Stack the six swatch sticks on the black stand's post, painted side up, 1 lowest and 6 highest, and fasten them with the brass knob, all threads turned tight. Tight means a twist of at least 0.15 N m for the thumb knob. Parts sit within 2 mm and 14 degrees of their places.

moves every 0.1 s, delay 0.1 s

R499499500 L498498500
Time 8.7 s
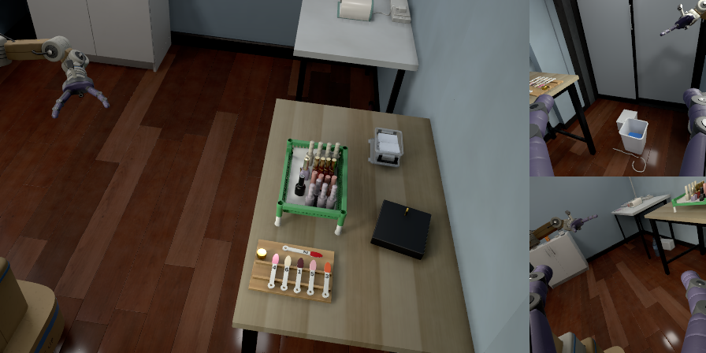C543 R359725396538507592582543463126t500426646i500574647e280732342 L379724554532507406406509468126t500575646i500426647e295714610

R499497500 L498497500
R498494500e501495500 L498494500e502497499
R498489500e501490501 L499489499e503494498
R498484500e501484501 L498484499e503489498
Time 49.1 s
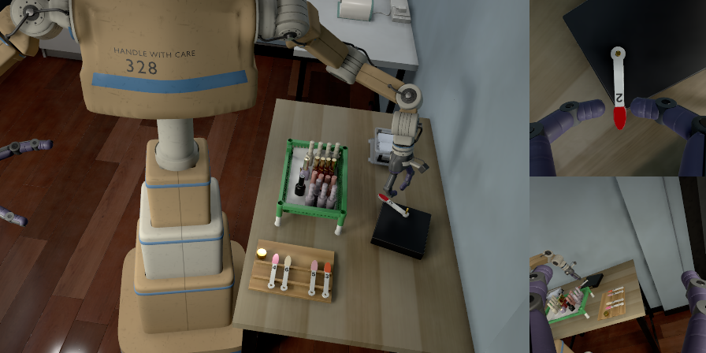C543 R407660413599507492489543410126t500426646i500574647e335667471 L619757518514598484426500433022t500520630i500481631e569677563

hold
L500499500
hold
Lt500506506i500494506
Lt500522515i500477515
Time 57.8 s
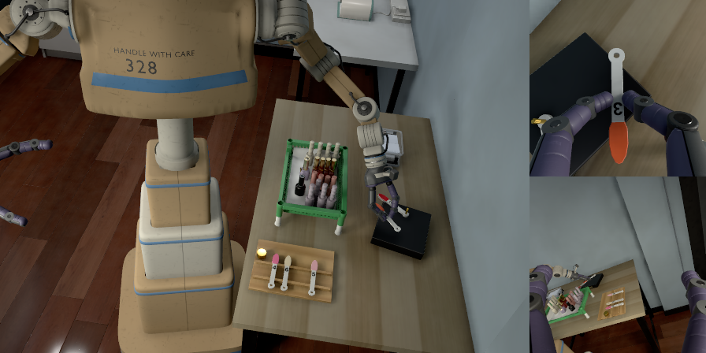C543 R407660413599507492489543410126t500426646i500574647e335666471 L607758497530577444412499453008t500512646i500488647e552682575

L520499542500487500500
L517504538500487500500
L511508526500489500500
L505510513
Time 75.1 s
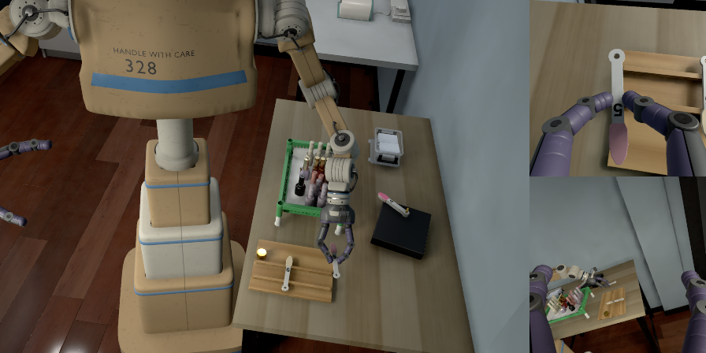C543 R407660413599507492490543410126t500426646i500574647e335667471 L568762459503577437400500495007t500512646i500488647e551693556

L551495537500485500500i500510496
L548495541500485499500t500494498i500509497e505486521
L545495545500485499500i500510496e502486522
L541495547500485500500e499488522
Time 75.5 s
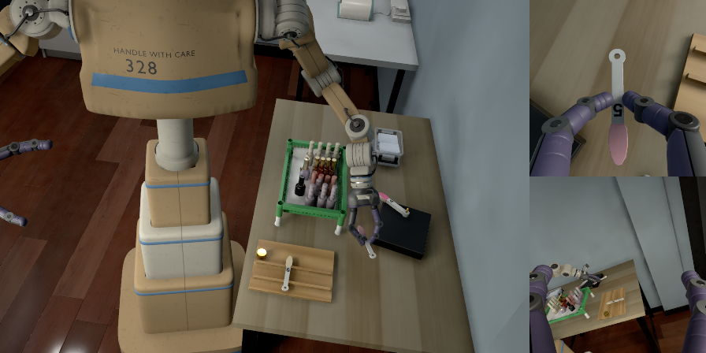C543 R407660412599507492489543410126t500426646i500574647e335666471 L590760475517577439404500473007t500512646i500488647e554688565

L538495549500485500500
L535495551500485500500i500509497
L532496555500485500500
L527497554500485499500
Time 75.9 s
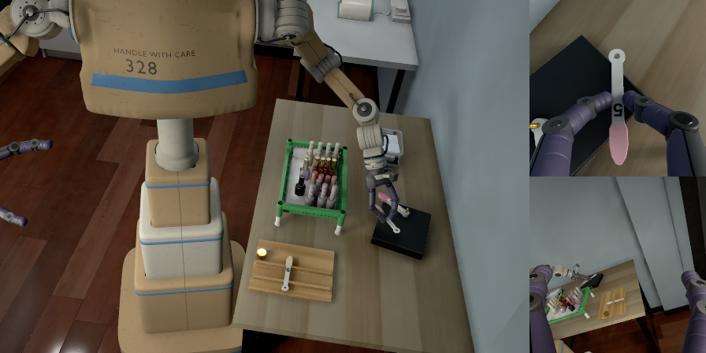C543 R407660413599507492489543410126t500426646i500574647e335667471 L607758496530577444412499452008t500512646i500488647e552682574

L521501547500485499500
L515506537500486500500i500509496
L508510521500491500500
L503510509
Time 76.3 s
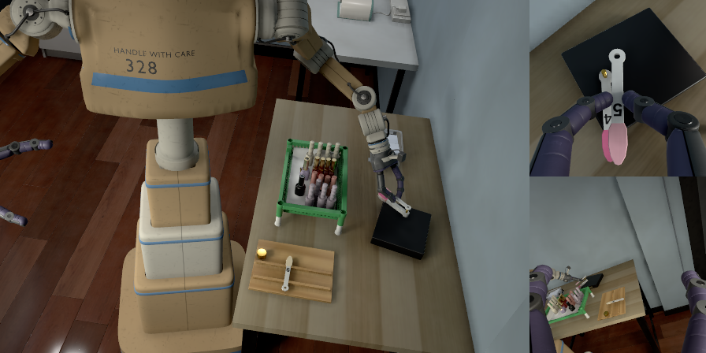C543 R407660413599507492489543410126t500426646i500574647e335666471 L616759517541577451424499435008t500512646i500488647e547680580

L500507503
hold
hold
hold
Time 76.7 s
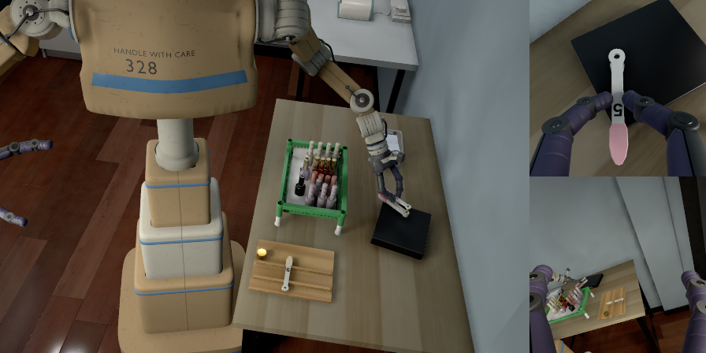C543 R407660413599507492489543410126t500426646i500574647e335666471 L617762519543577453426499433008t500512646i500488647e546682579

L501500500
L501501500
L501502500
L500502501
L500503501
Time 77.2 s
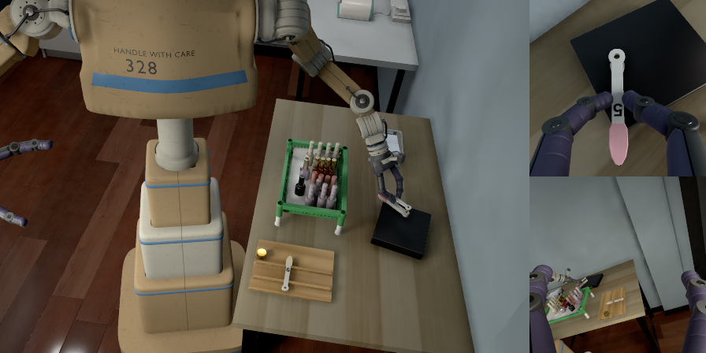C543 R407660412599507492489543410126t500426646i500574647e335666471 L618763519542577453426499433008t500512646i500488647e547682578

L500503501
hold
hold
hold
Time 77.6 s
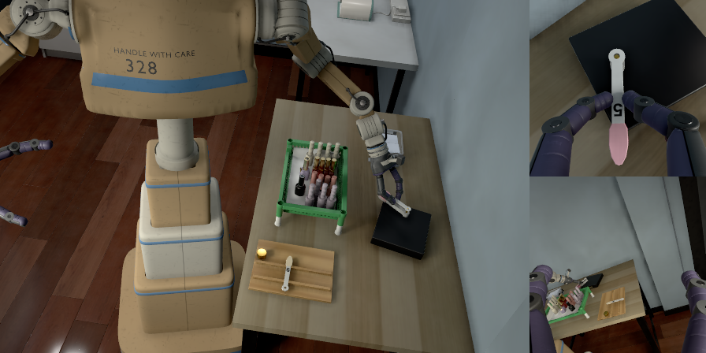C543 R407660413599507492489543410126t500426646i500574647e335667471 L618764519543577453426499433008t500512646i500488647e547682578

L499504501t500497499i500505498
L499508501t500501500i500501500
L500507501t500502500i500498500
L500503501t500503500i500496500
hold
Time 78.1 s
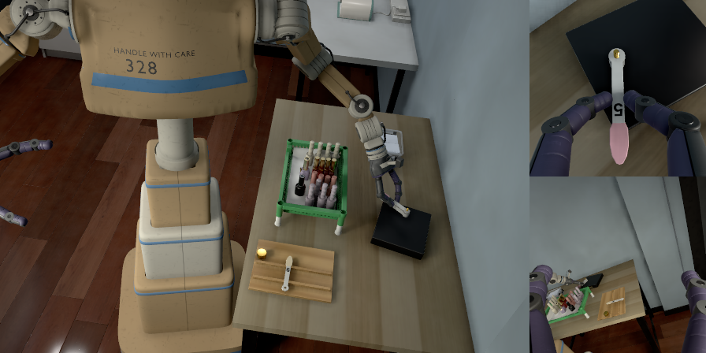C543 R407660413599507492489543410126t500426646i500574647e335667471 L618767519543577453426499433010t500514646i500487647e547684576

L500497501
L500490501t500501500
L499482499e502491509
L495477489500502500500
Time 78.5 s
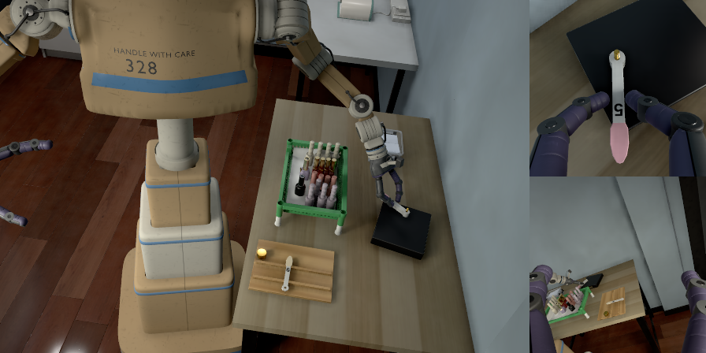C543 R407660413599507492489543410126t500426646i500574647e335667471 L618766519543577453426500433016t500516646i500484647e547683577

L490477477500505500500
L483486462500508500500
L476496451500511500500
L472501448499513500500
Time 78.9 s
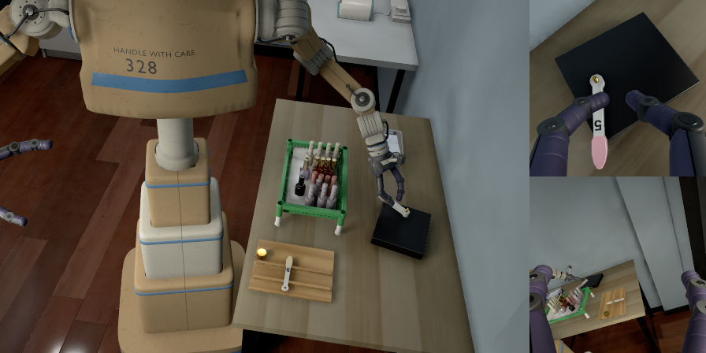C543 R407660413599507492489543410126t500426646i500574647e335666471 L613758509539577450422500438016t500516646i500484647e548681578

L467502448499513500500
L463502451500513500500
L459502455500513501500
L456503459500513501500e499511483
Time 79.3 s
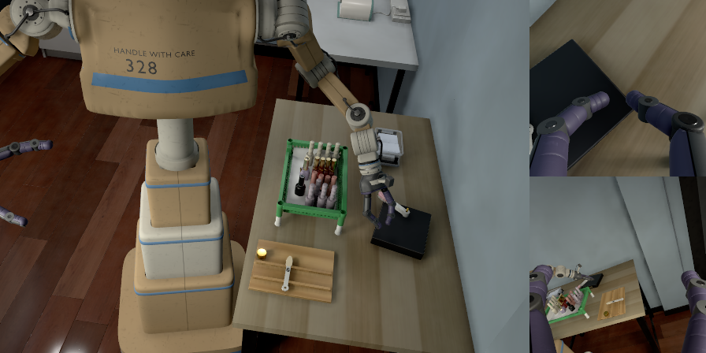C543 R407660412599507492489543410126t500426646i500574647e335666471 L600759486530577444412500453016t500516646i500484647e549687570

L453504462500513500500e497511483
L450504465499513500500
L448503469499513500500
L445503475500513500500
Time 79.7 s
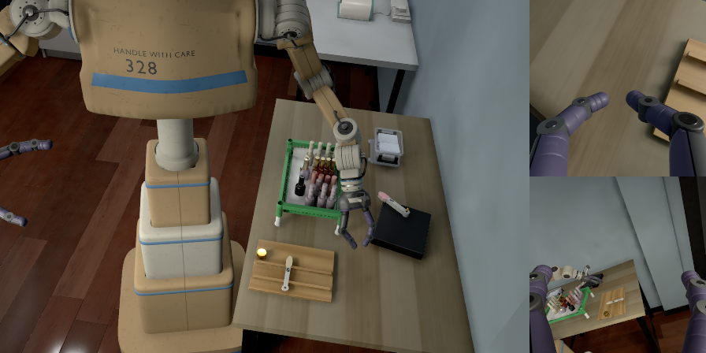C543 R407660412599507492489543410126t500426646i500574647e335667471 L580761469519577439404500471016t500516646i500484647e547692563

L443503479500513500500
L440503483500513500500
L442503487500513501500
L448505492500513501500e490504494
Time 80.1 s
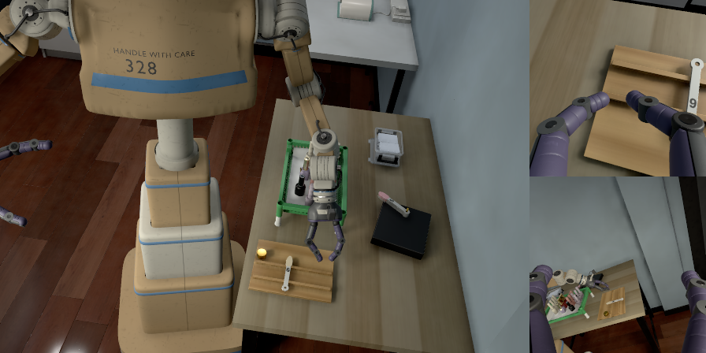C543 R407660412599507492489543410126t500426646i500574647e335667471 L556763458507577437401500489016t500517646i500484647e540697558

L456507495499513500500e495503494
L470509498499513500500
L482510500500512501500
L493507501500508501500
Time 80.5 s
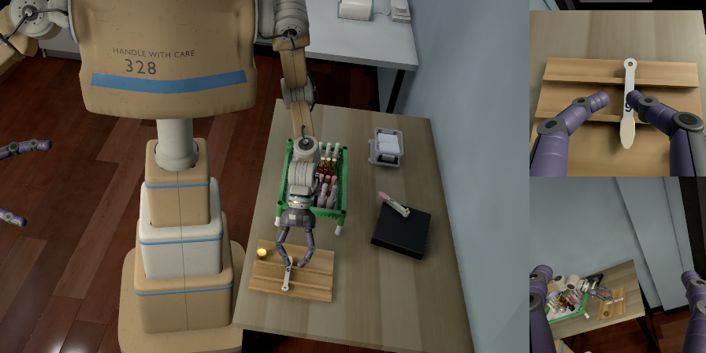C543 R407660412599507492489543410126t500426646i500574647e335667471 L537766455495577436400500508016t500517646i500484647e537698556

L499502501
hold
hold
hold
L500507500
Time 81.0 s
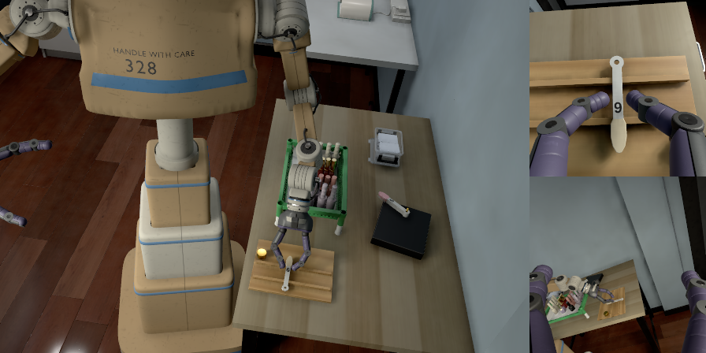C543 R407660412599507492489543410126t500426646i500574647e335666471 L535768455490577437401500515016t500517646i500484647e539698554

L500515498
L500514498
L500509499
hold
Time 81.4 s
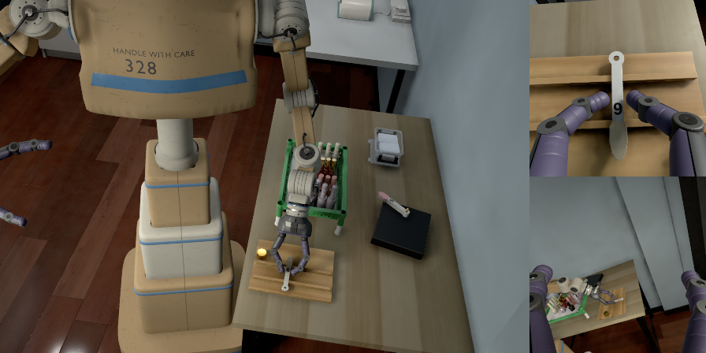C543 R407660412599507492489543410126t500426646i500574647e335666471 L535772454490577437401500515016t500517646i500484647e538699552

hold
L501499501
hold
Lt500495500i500505500
hold
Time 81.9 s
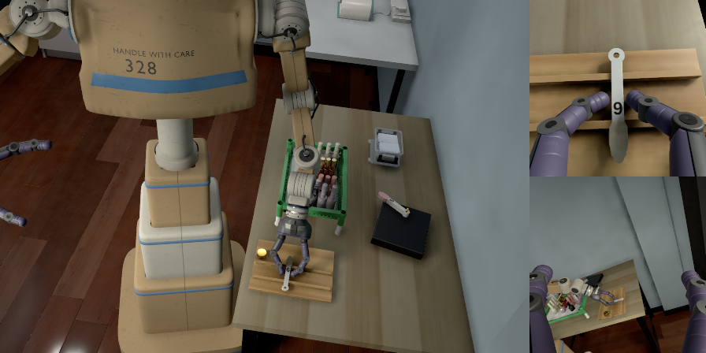C543 R407660412599507492489543410126t500426646i500574647e335667471 L535774454490577437401500515016t500516646i500484647e538699551

Lt500495500i500505500
Lt500499499i500502499
Lt500494497i500509496
Lt500490495i500516493
